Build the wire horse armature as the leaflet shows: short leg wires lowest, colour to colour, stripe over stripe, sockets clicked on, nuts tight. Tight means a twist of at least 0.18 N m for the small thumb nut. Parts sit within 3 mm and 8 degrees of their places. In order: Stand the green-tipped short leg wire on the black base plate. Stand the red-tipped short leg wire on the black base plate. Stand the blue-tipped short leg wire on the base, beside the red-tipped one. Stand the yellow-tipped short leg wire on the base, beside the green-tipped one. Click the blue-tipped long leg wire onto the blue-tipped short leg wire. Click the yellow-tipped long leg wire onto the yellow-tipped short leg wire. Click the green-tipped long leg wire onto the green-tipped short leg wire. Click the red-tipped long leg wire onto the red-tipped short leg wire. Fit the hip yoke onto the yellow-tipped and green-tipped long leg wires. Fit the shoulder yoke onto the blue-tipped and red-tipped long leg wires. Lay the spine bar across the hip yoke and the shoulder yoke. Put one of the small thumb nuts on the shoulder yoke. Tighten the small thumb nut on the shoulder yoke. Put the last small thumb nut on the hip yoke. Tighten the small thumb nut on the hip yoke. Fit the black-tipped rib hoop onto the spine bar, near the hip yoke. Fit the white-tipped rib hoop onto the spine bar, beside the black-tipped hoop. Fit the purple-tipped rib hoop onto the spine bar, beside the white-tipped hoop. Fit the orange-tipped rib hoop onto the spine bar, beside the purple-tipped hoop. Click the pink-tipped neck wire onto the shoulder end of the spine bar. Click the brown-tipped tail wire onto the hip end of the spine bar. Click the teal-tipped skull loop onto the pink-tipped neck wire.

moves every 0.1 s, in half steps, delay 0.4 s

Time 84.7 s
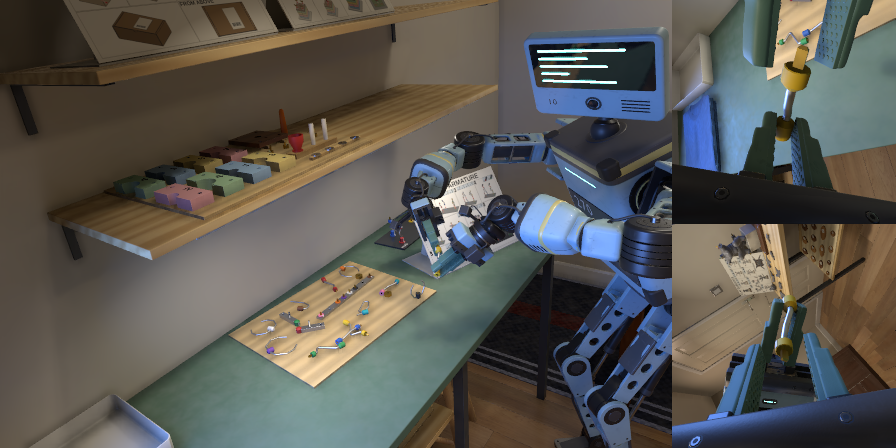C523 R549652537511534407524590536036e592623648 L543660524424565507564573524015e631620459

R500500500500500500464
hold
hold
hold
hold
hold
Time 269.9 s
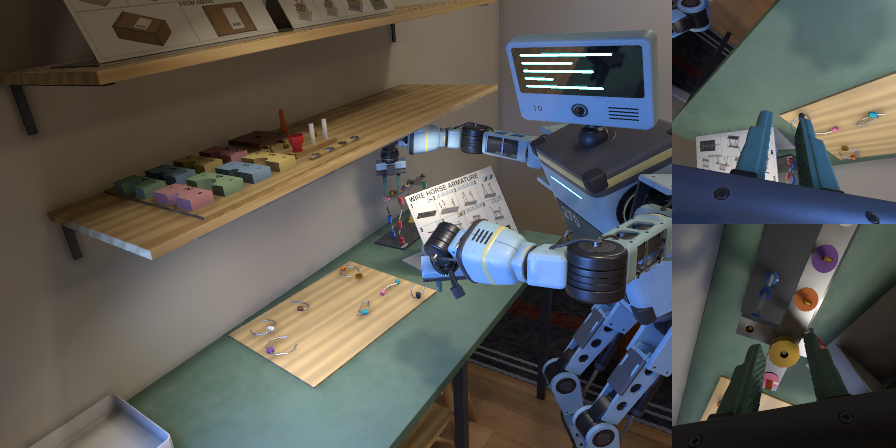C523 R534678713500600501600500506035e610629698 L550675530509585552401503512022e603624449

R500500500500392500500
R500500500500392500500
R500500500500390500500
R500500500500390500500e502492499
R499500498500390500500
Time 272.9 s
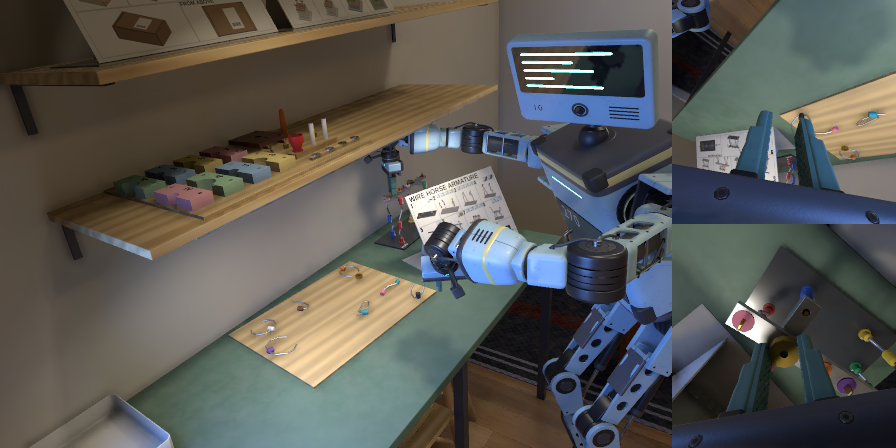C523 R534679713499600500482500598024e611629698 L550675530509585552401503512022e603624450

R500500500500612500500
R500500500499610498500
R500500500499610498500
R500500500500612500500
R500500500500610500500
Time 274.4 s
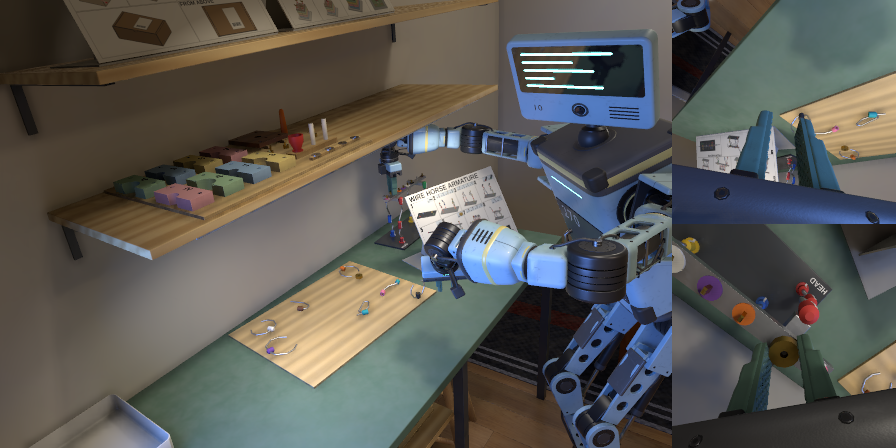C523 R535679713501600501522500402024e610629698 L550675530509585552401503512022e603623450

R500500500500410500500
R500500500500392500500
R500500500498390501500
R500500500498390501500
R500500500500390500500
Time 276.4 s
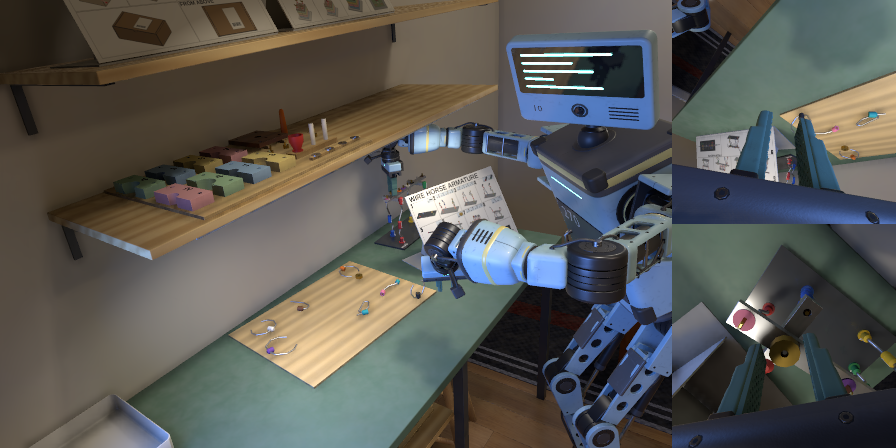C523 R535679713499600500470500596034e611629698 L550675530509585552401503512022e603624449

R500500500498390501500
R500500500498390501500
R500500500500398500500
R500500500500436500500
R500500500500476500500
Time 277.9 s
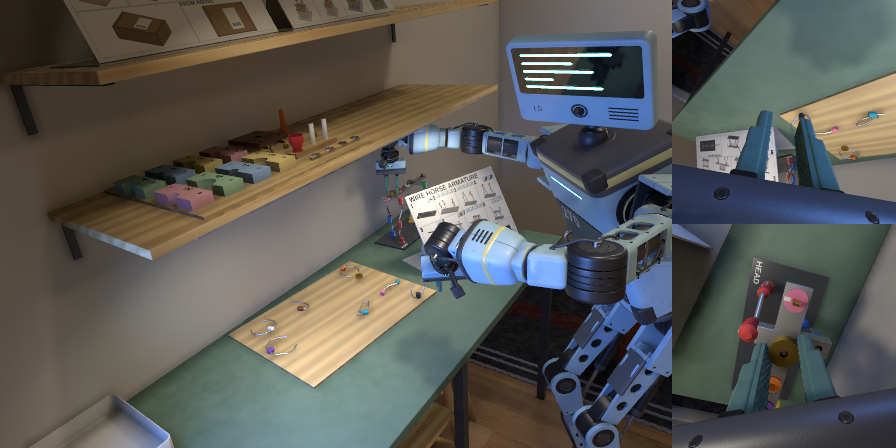C523 R534679713500600499404500527025e610629698 L550675530509585552401503512022e603624449

R500500500499610498500
R500500500499610498500
R500500500499610498500
R500500500500610500500
R500500500500610500500
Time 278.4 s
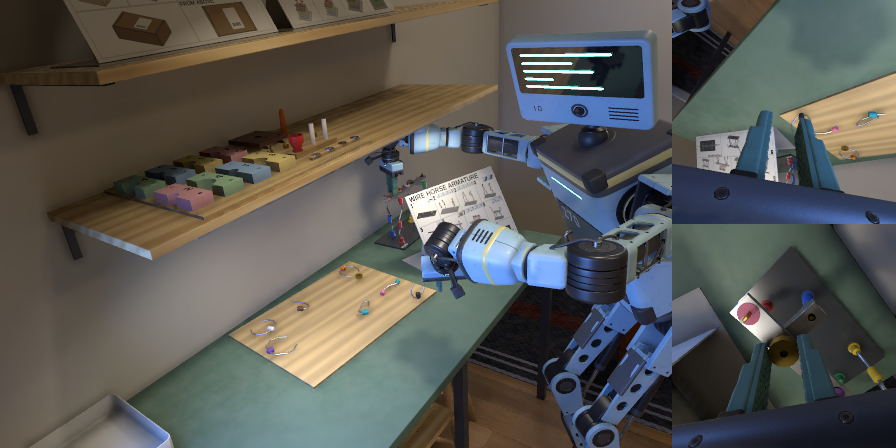C523 R534679713499600500473500596025e611629698 L550675530509585552401503512022e603624449

R500500500500610500500e497494500
R500500500499610498500
R500500500499610498500
R500500500500610500500
R500500500500610500500
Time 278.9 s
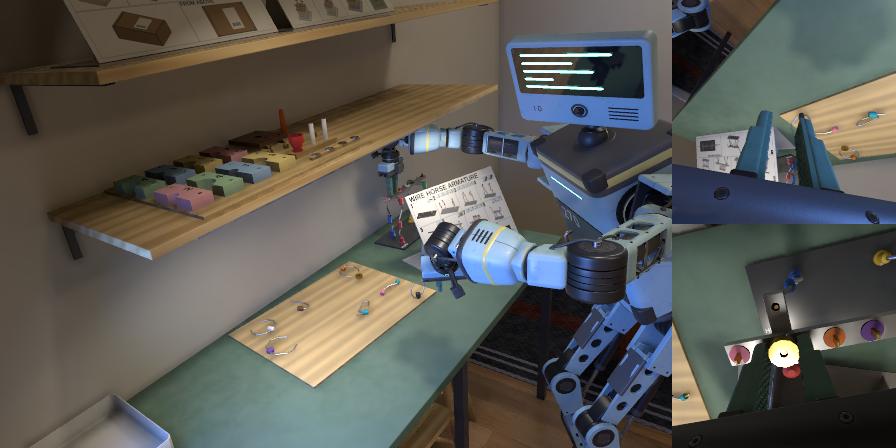C523 R534679713499600501568500573025e611630698 L550675530509585552401503512022e603624449

R500500500500610500500
R500500500500610500500
R500500500499610498500
R500500500499610498500
R500500500499608498500e497494497
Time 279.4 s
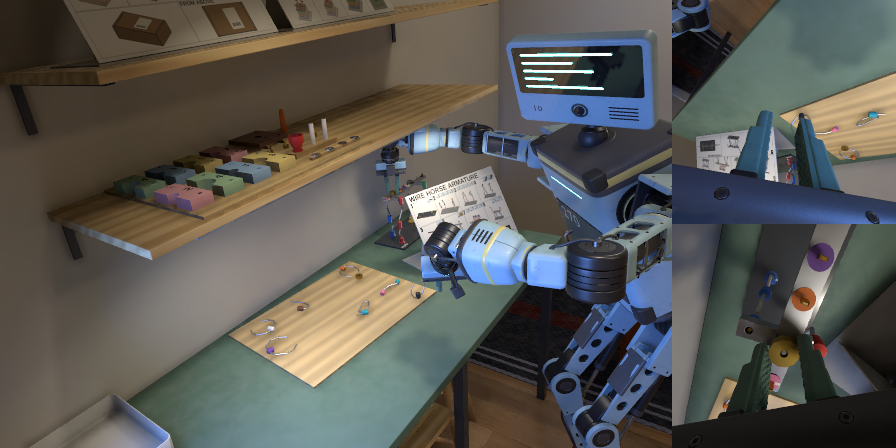C523 R535679713500600501600500491025e611629698 L550675530509585552401503512022e603624450

R500500500499602498500
R500500500499564498500
R500500500500524500500
hold
hold
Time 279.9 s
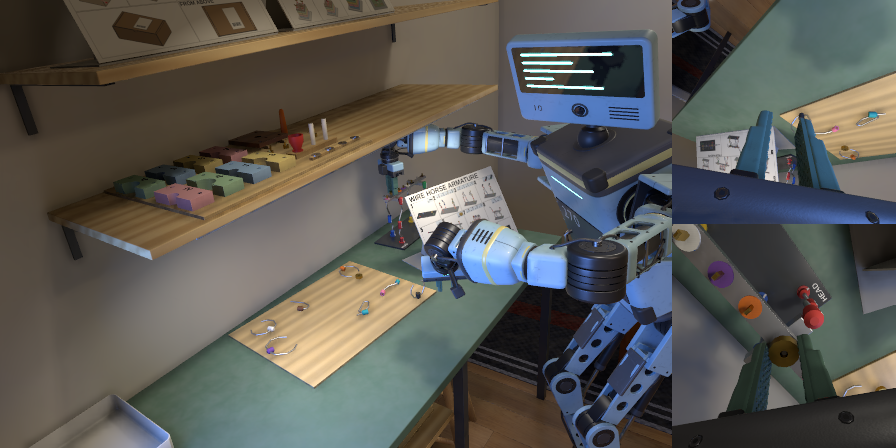C523 R535679713501600501536500407025e610629698 L550675530509585552401503512022e603624450

R500500500500454500510
R500500500500410500500
R500500500500392500500
R500500500500390500500
R500500500500390500500
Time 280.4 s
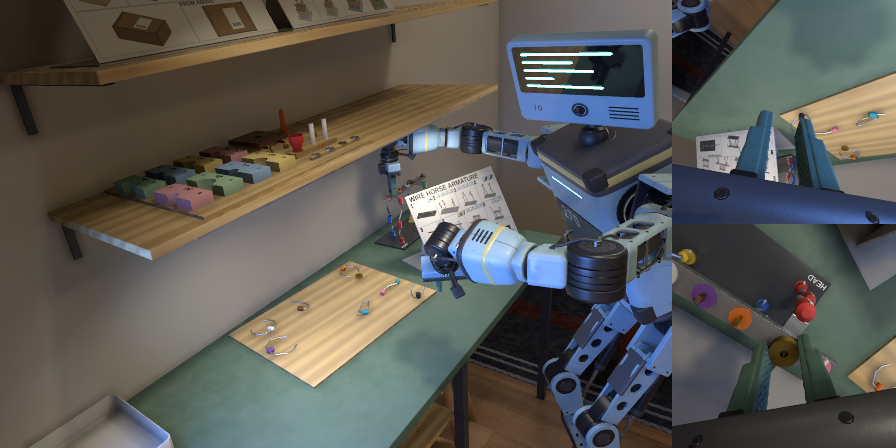C523 R535679713501600501517500401025e610629698 L550675530509585552401503512022e603624450

R500500500500390500500
R500500500500390500500
R500500500498390501500
R500500500498390501500
R500500500501390502500e504494505
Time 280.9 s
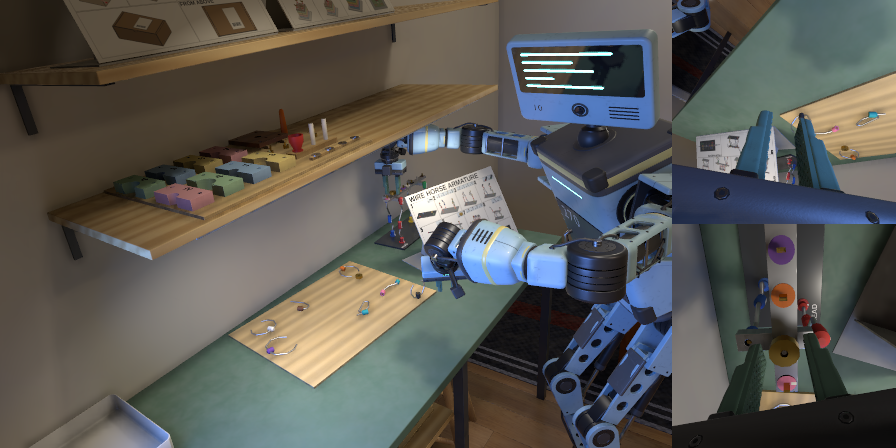C523 R534679713501600501589500455035e610629698 L550675530509585552401503512022e603624450

R500500500501390502500
R500498500500392500500
R500498500498390501500
R500502500498390501500
R500502500500390500500
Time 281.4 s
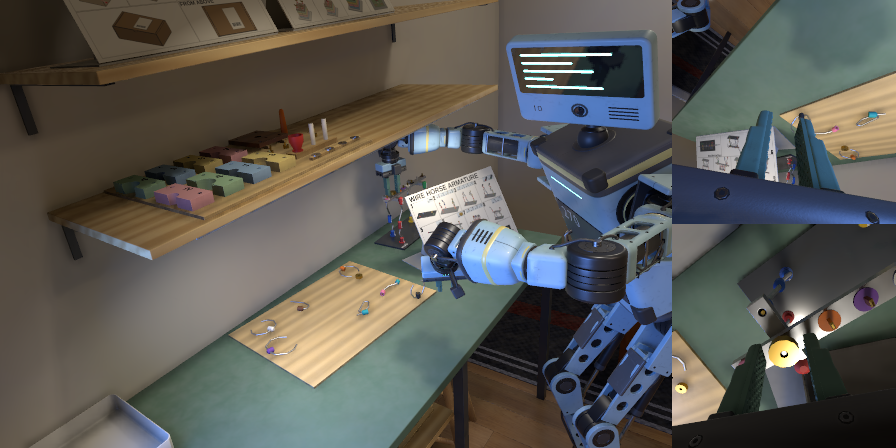C523 R535679713500600501579500561035e611629698 L550675530509585552401503512022e603624450

R499500498501392502500
R500500500501390502500
R501500502500390500500
R500500500500390500500e497494497
R499500498500390500500
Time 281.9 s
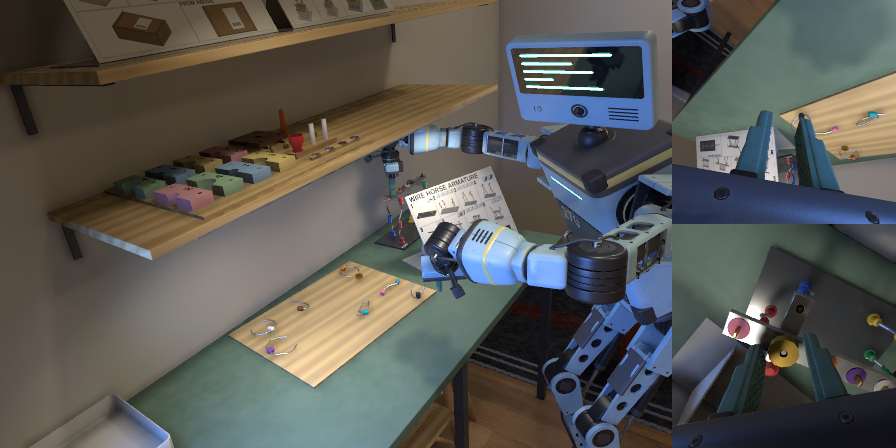C523 R535679713500600500490500600035e611629698 L550675530509585552401503512022e603624449

R500498500500390500500
R500502500500390500500
R500500500498390501500
R500500500500398500500
R500500500500436500500
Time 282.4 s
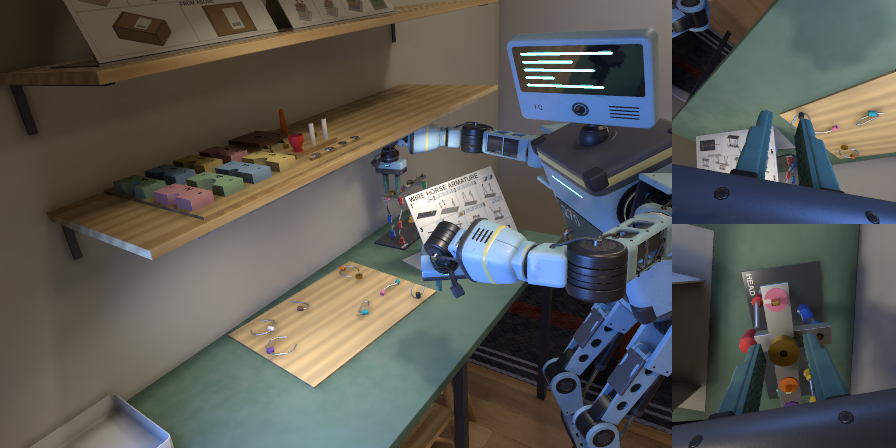C523 R535679713500600499410500544035e611629698 L550675530509585552401503512022e603623450

hold
hold
R500500500500500500500
hold
R500500500500508500465
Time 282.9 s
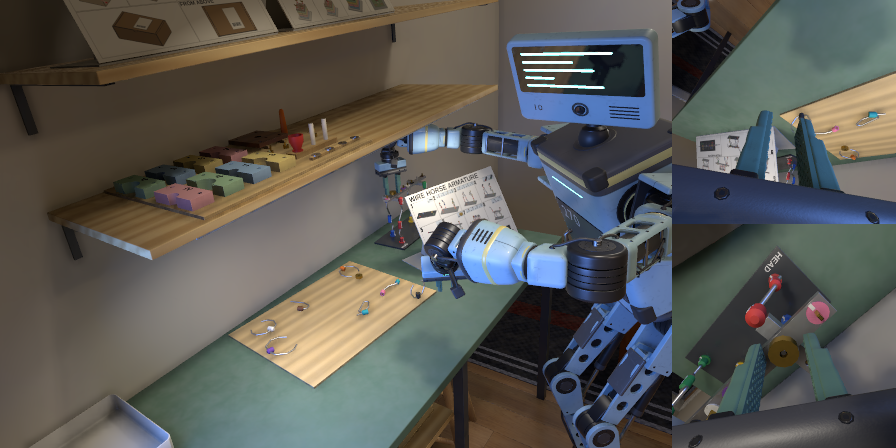C523 R534679713501600499406500467035e610629698 L550675530509585552401503512022e603623450

R500500500500546500500
R501500502500586500500
R500500500500606500500
R500500500500608497500e502494499
R500500500499610498500
R500500500500610500500
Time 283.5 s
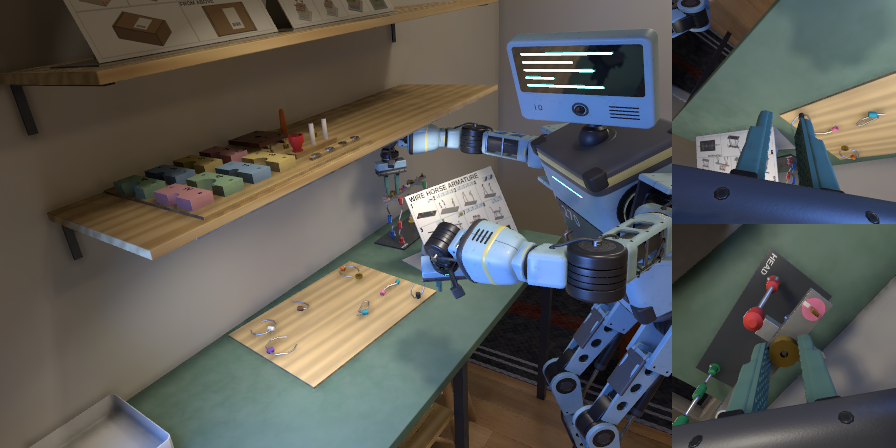C523 R534679713500600499401500489025e610629698 L550675530509585552401503512022e603623450

R500500500500610500500
R500500500499610498500
R500500500499610498500
R500500500499610498500
R500500500500610500500
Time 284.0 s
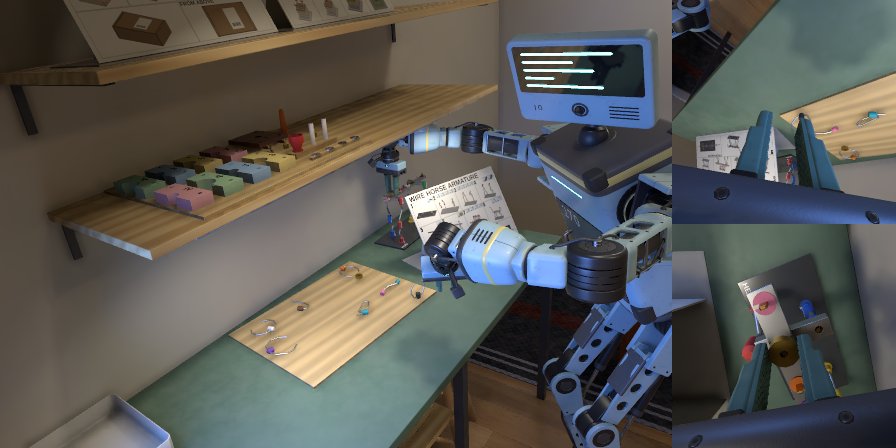C523 R534679713499600500430500571025e611629698 L550675530509585552401503512022e603623450

R500500500500608500500
R500500500500610500500
R500500500500610500500e500494500
R500500500499610498500
R500500500499608498500
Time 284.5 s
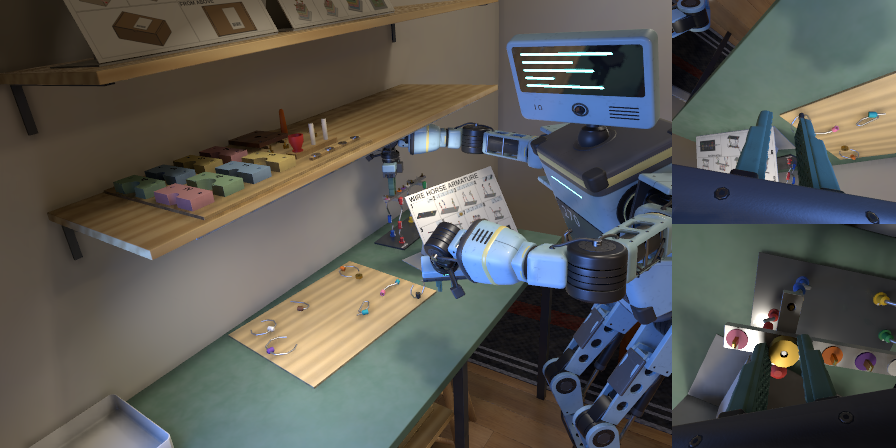C523 R534679713499600501533500594025e611629698 L550675530509585552401503512022e603623450

R500500500500610500500
R500500500500610500500
R500500500500610500500
R500498500500610500500
R500498500500610500500
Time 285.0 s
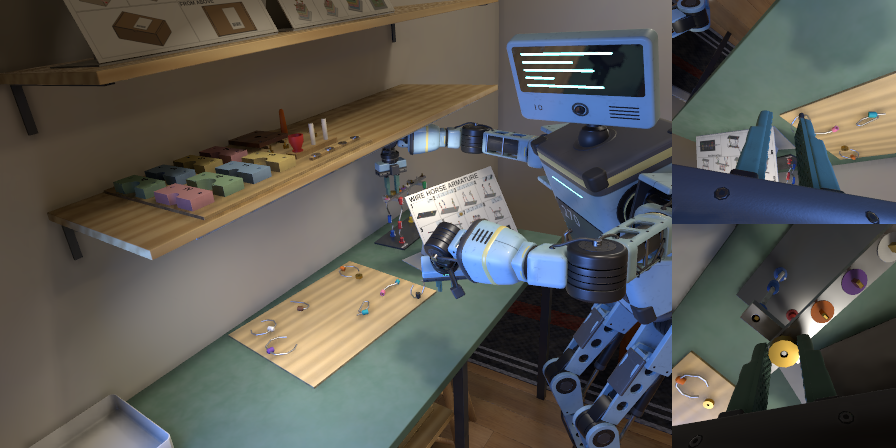C523 R534679713500600501598500521025e610629698 L550675530509585552401503512022e603623450

R500498500500610500500
R500498500499610498500e497494497
R500498500499602498500
R500498500500564500500
R500498500500524500500
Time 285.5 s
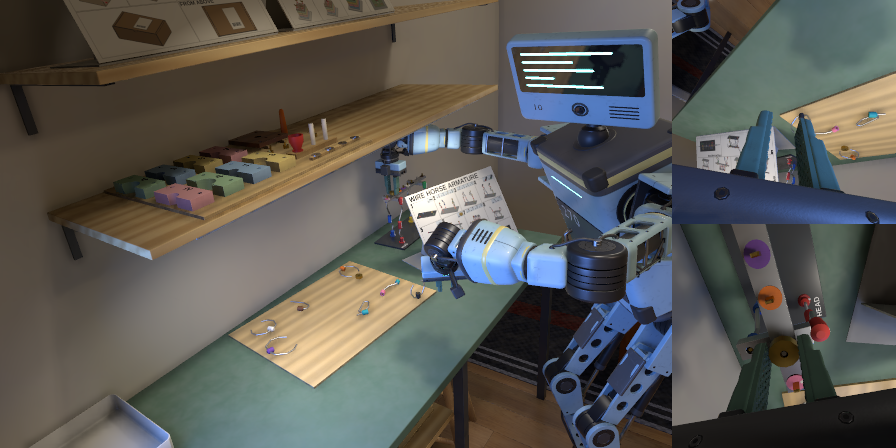C523 R535679713501600501570500428025e610630698 L550675530509585552401503512022e603623450

hold
hold
R500498500500454500510
R500500500500410500500
R500500500500392500500
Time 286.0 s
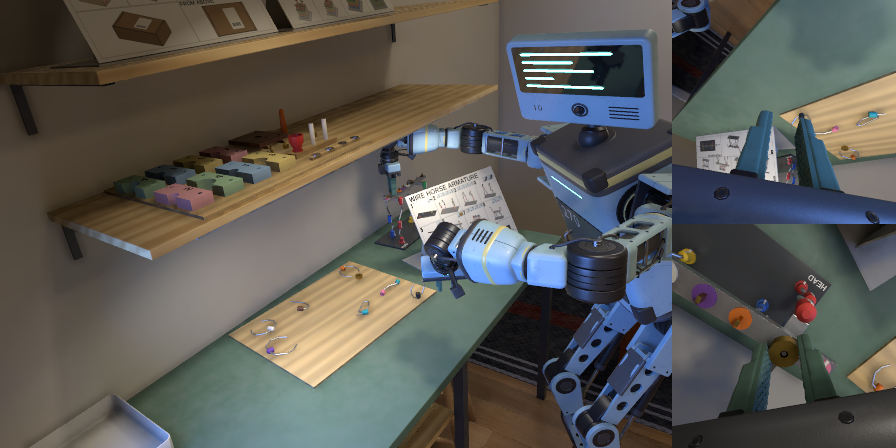C523 R535679713501600501517500402025e610629698 L550675530509585552401503512022e603623450

R500502500500392500500
R500500500500390500500
R500500500500390500500
R500500500500390500500
R500500500500392500500
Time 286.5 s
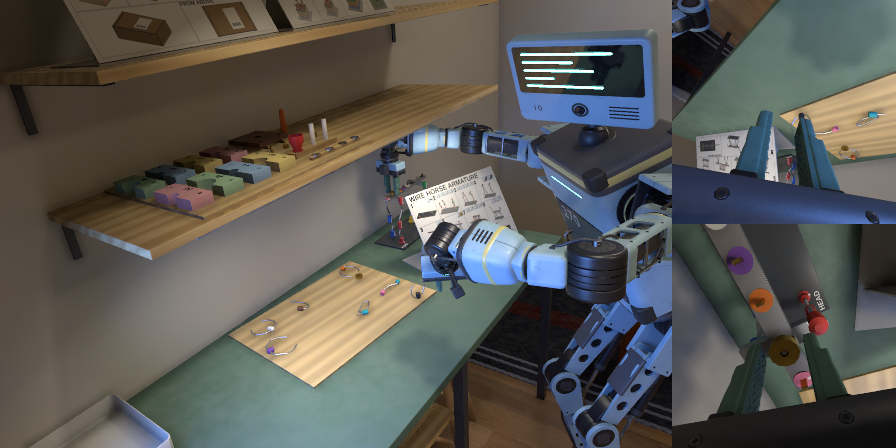C523 R534679713501600501564500423035e610629698 L550675530509585552401503512022e603624450

R500500500500392500500e504494502
R500500500498392501500
R500500500498390501500
R498500501500390503500
R500500500501390502500
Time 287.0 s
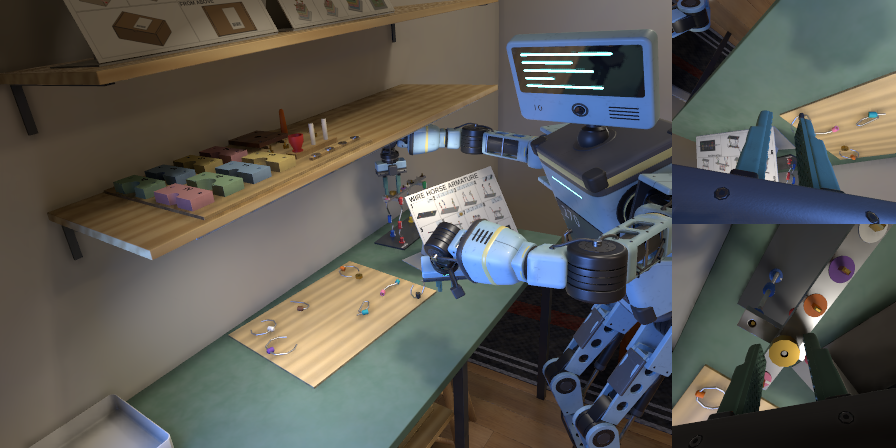C523 R534679713500600501597499523035e610630698 L550675530509585552401503512022e603624450

R500500500500392500500
R500500500500392500500
R500500500500390500500
R500500500500392500500
R500500500500392500500
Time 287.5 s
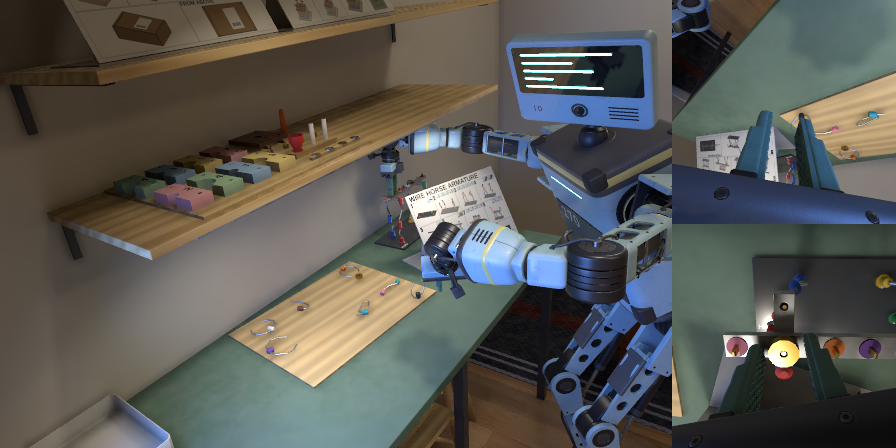C523 R534679713499600500531500595035e611629698 L550675530509585552401503512022e603624450

R500500500498390501500e502494499
R500500500498390501500
R500500500501390502500
R500502500501392502500
R500500500500392500500
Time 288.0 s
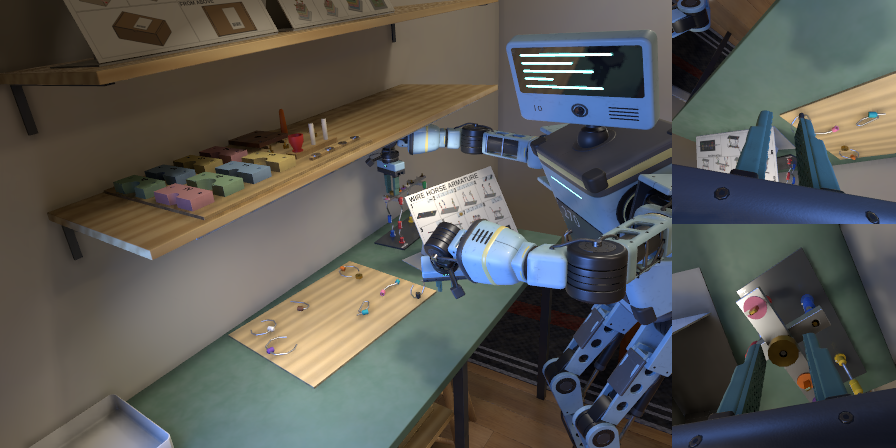C523 R534679713500600499437500577035e610630698 L550675530509585552401503512022e603624450

R500500500500398500500
R499500498500436500500
R502500499500476500500
hold
hold
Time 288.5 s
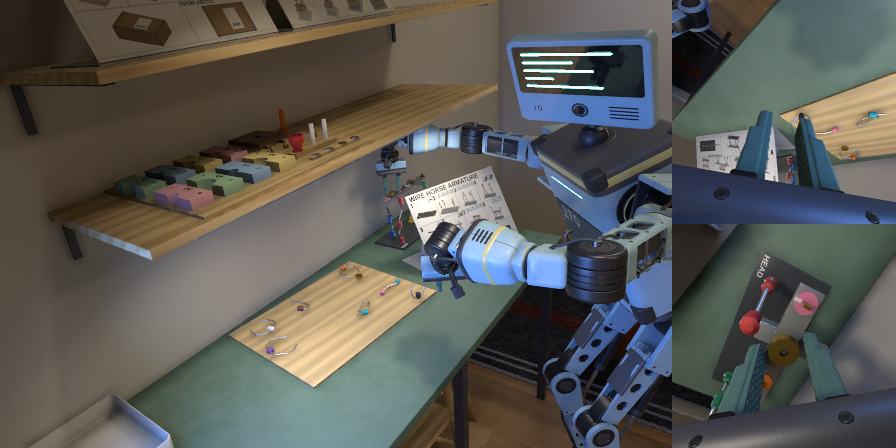C523 R534679713500600499401500488035e610629698 L550675530509585552401503512022e603624450

R500500500500544500465
R500500500499590498500
R500500500499608498500
R500500500500608500500e505494503
R501500502500610500500
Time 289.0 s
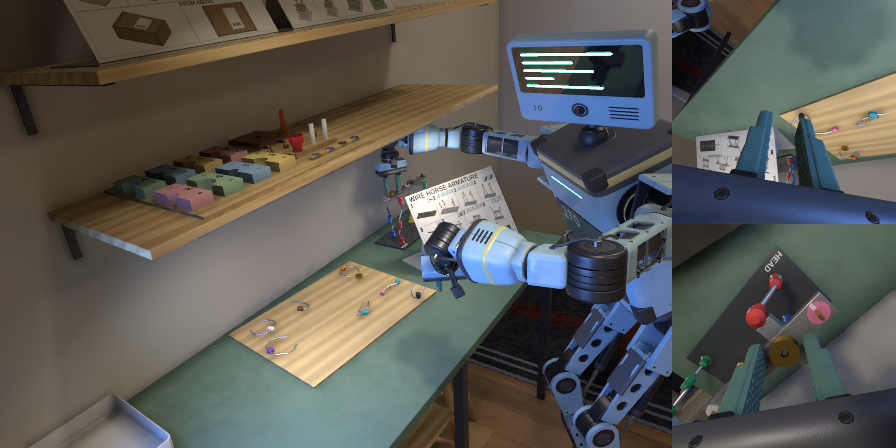C523 R535679713500600499404500472035e610629698 L550675530509585552401503512022e603624450

R501500502500610500500
R500500500499608498500
R500500500499608498500
R500500500500608497500
R501500502499610498500
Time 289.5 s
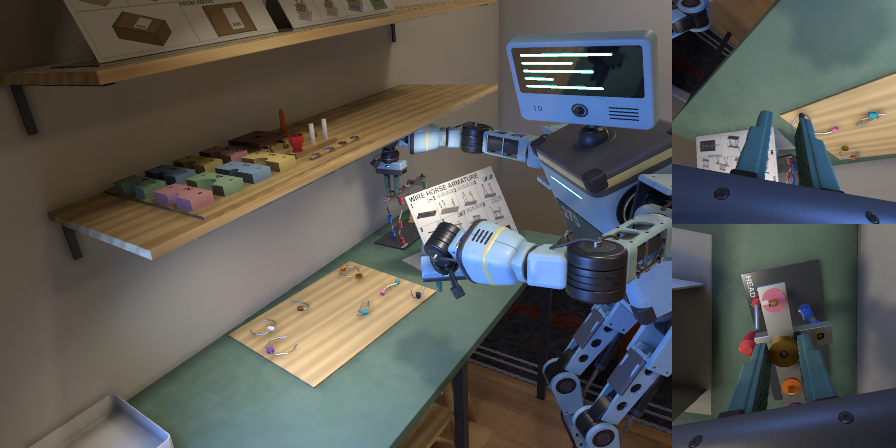C523 R535679713499600499424500565025e611629698 L550675530509585552401503512022e603624449

R501500502500610500500
R500500500500610500500
R500500500499608498500
R500500500499608498500e499494498
R500500500500610500500
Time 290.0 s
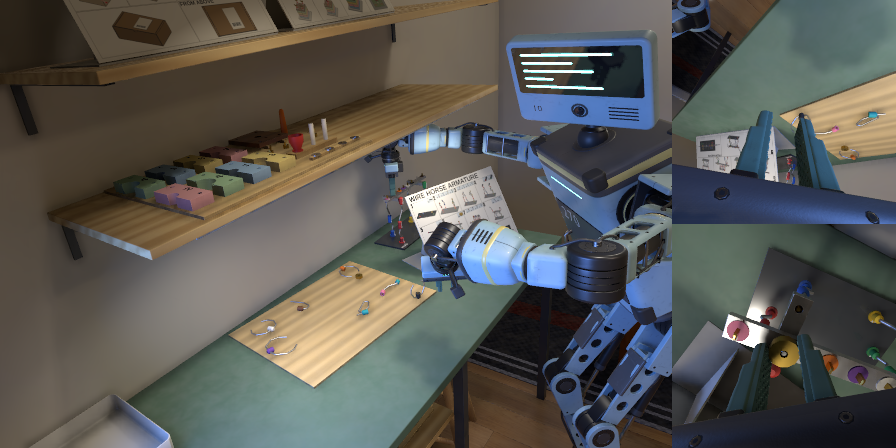C523 R534679713499600500504500600025e611629698 L550675530509585552401503512022e603624449

R500498500502610499500
R500498500499608498500
R500498500500610500500
R502498499500610500500
R503498500500610500500
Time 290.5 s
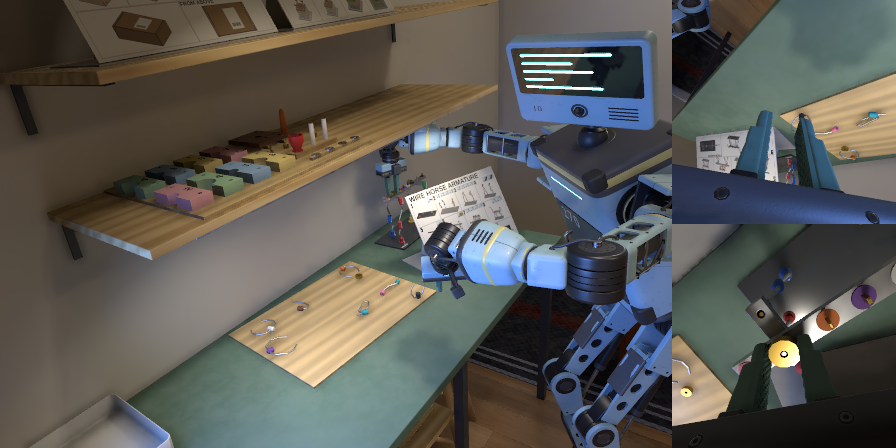C523 R535679714499600501592500540025e611629698 L550675530509585552401503512022e603624449

R500498500499608498500
R500498500499608498500
R502498499500608497500
R502498499499602498500e496494498
R500498500500564500500
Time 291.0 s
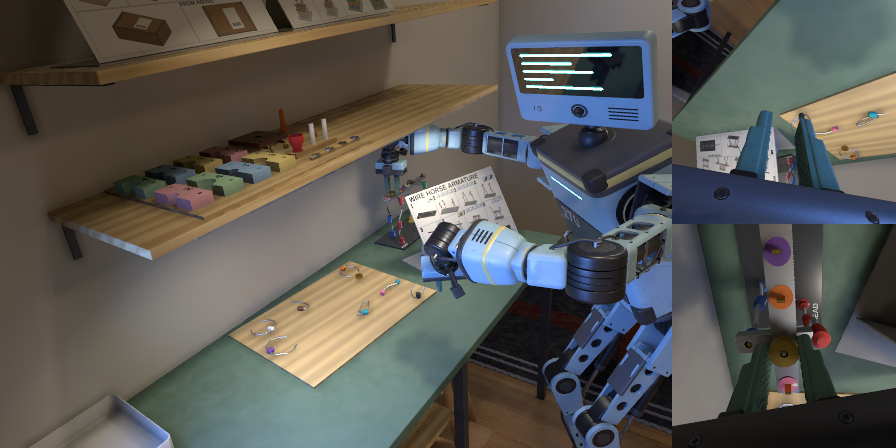C523 R535679713500600501588501452025e611630698 L550675530509585552401503512022e603624449

R500498500500524500500
hold
hold
hold
hold
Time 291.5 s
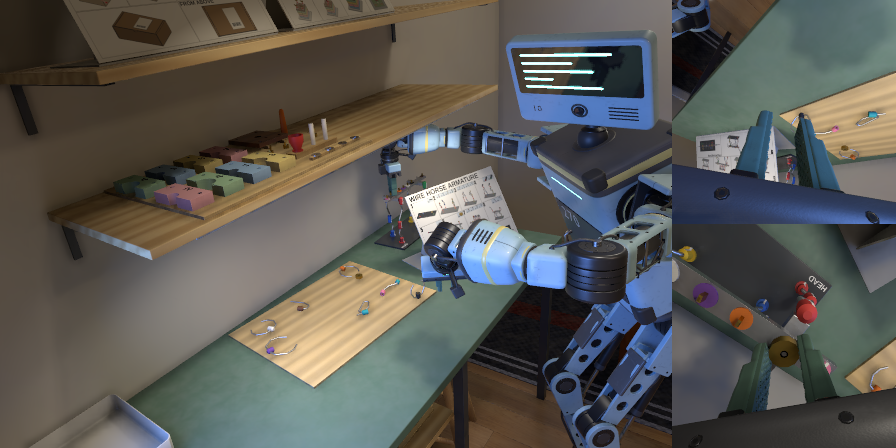C523 R535679713501600501518500402025e610629698 L550675530509585552401503512022e603624449

hold
R501496502
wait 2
R500496500500456500510
R500496500500410500500
R500498500500392500500
R502502499500390500500
R500502500500390500500
R500500500500392500500
R500500500500392500500
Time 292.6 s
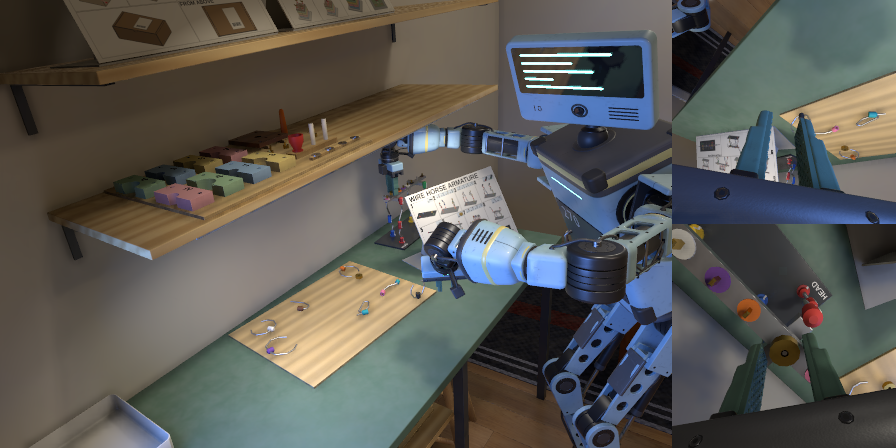C523 R535679714501600501548500412035e610629698 L550675530509585552401503512022e603624449

R500500500501390502500
R500500500501390502500e505494503
R500500500500390500500
R500500500500390500500
R500502500500390500500
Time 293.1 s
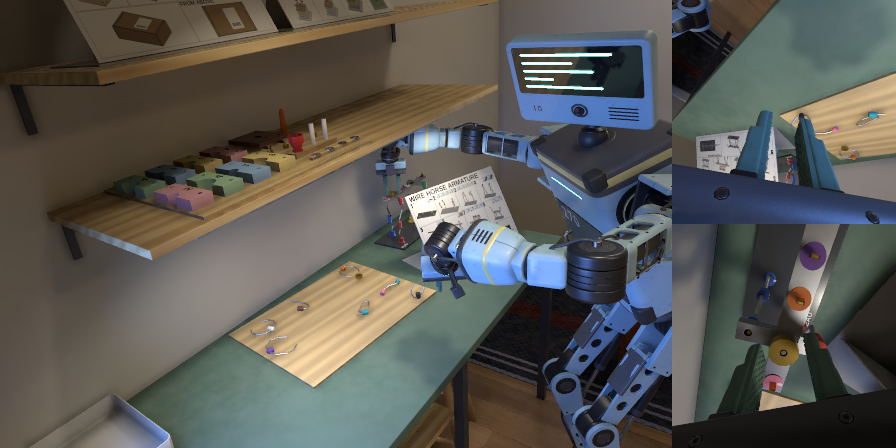C523 R535679713500600501599500484035e610630698 L550675530509585552401503512022e603624449

R500500500498390501500
R500500500498390501500
R500500500500390500500
R500500500501390502500
R500500500501390502500
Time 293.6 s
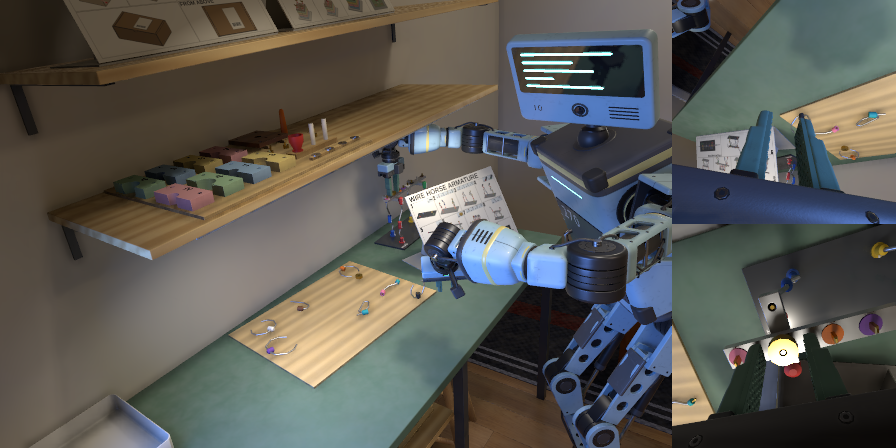C523 R535679713500600501557500582035e611629698 L550675530509585552401503512022e603624450

R500500500500390500500
R500498500500390500500e496492498
R500498500498390501500
R500500500498390501500
R500502500500390500500
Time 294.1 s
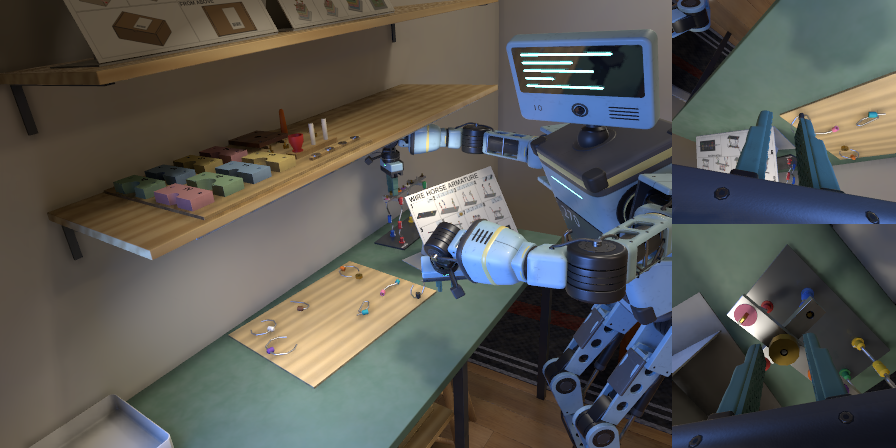C523 R535679713499600500460500592035e611630699 L550675530509585552401503512022e603624450

R500500500500390500500
R500500500500390500500
R500500500500390500500
R500500500500390500500
R500500500500390500500
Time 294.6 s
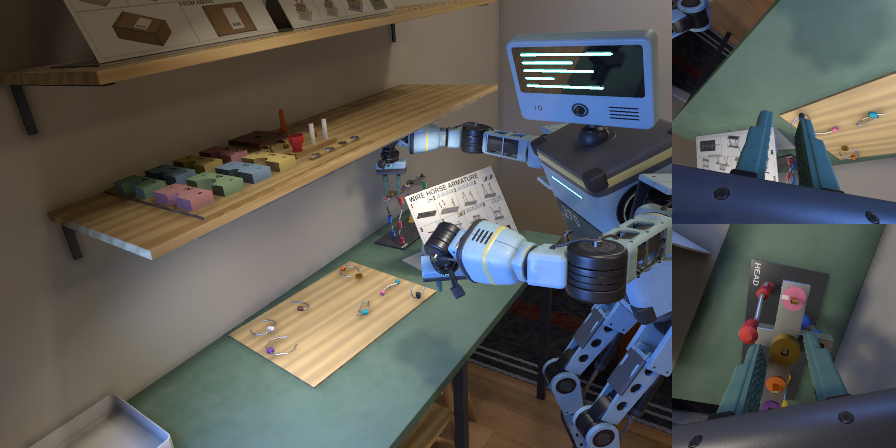C523 R535679713500600499401500515035e610629698 L550675530509585552401503512022e603624450

R500500500500398500500
R500500500500436500500
hold
hold
R500500500500500500500
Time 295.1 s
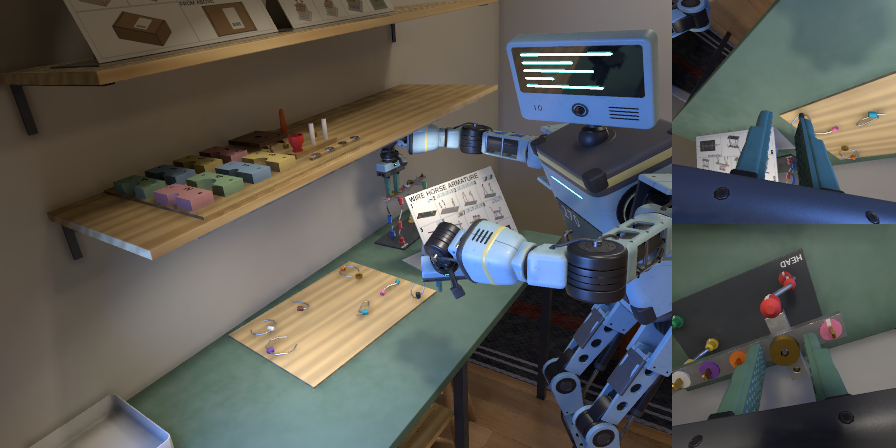C523 R535679713501600500436501423035e610629697 L550675530509585552401503512022e603624450

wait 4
R501500502
R501502502
hold
hold
hold
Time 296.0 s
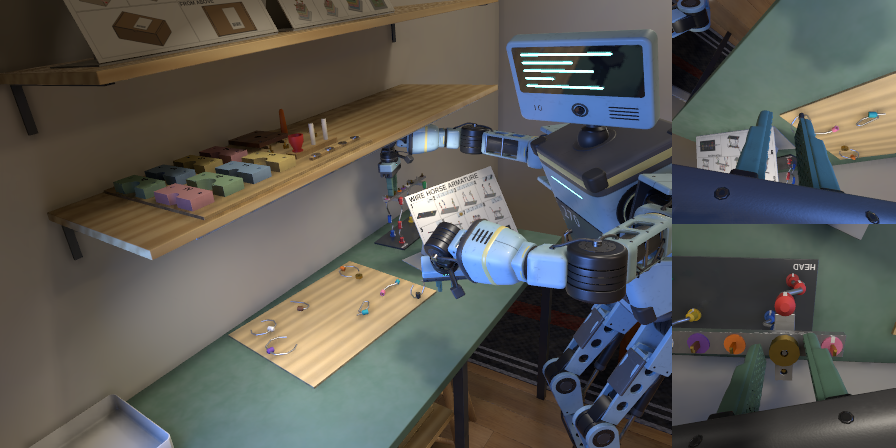C523 R535679713502600500460501408035e610629697 L550675530509585552401503512022e603624450

R500500500500546500465e501494502
R499500498500592500500
R499500498500610500500
R500498500500612500500
R500498500500612500500
R500498500500610500500
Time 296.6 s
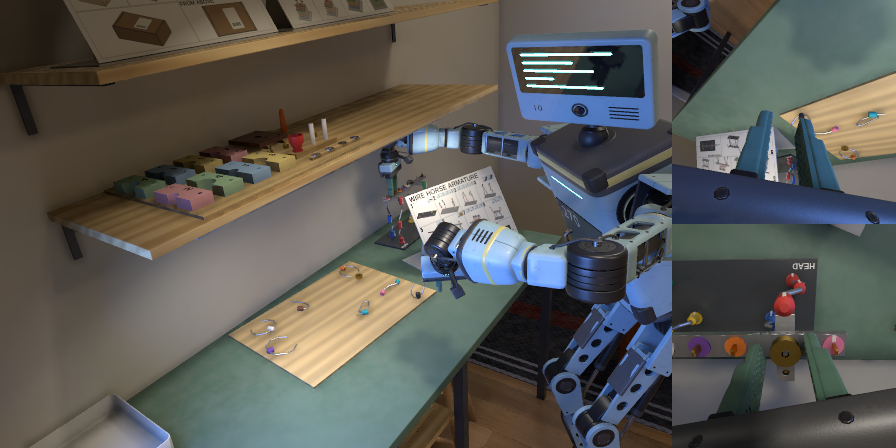C523 R535679714502600500449501414035e610629698 L550675530509585552401503512022e603624450

R500498500500610500500
R500498500500612500500
R500498500502612499500
R501498502502612499500e501494502
R501498502500612500500
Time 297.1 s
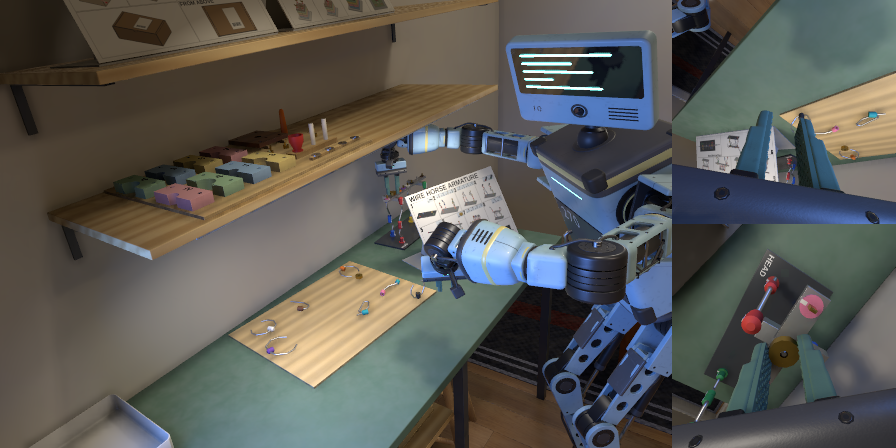C523 R535679713501600499400501499025e610629698 L550675530509585552401503512022e603624449

R501498502500612500500
R500498500502612499500
R500498500502608499500
R501498502500590500500
R501498502500570500500
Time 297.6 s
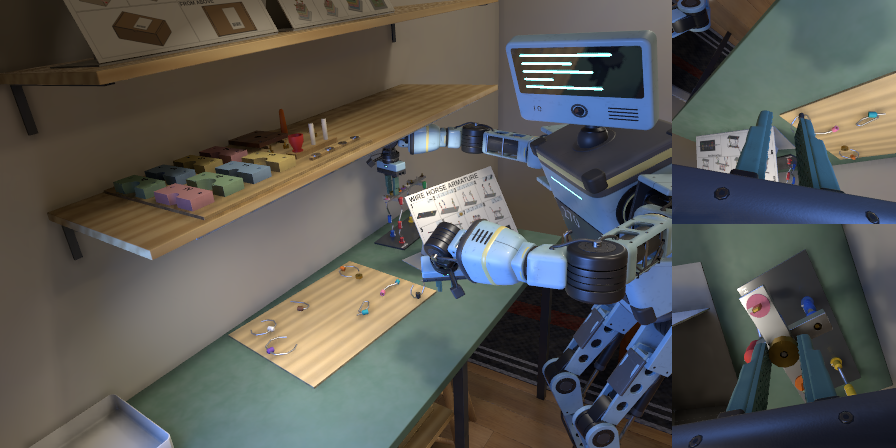C523 R535679713499600499448500585025e611629699 L550675530509585552401503512022e603624449

R501498502499560498500
R500498500500558497500
R500498500502558499500
R500498500500558500500
R501498502500558500500e500492500
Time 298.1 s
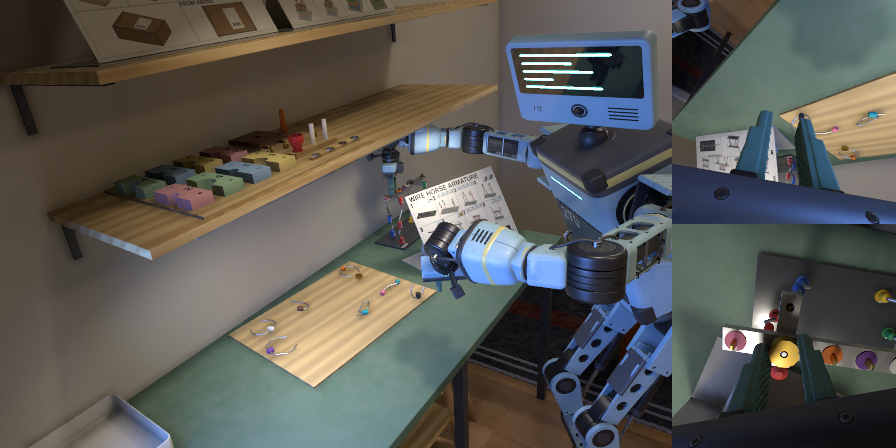C523 R535679713499600500532500595025e611630699 L550675530509585552401503512022e603624449

R501498502502558499500
R500498500502558499500
R500498500500558500500
R501498502500558500500
R501498502500558500500
